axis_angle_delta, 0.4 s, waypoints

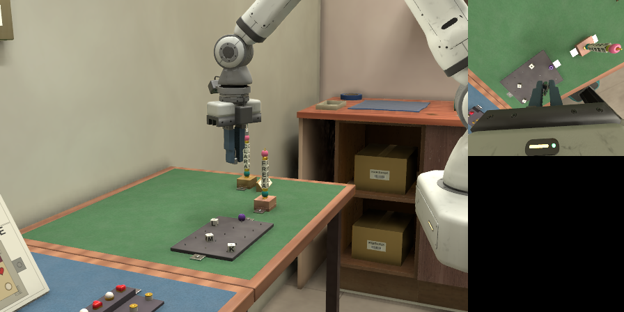R 553 -66 156, 1 0 -100, -72 -70 -1, 12. Base. Camera 357 1130 430, 16 -96 -22, -99 -16 -2

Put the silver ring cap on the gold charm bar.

position: -3.5 -8.7 2.9; rotation: -0.03 0.02 1.00 7.0; gripper: 0.8
base: 0.0 0.0 0.0
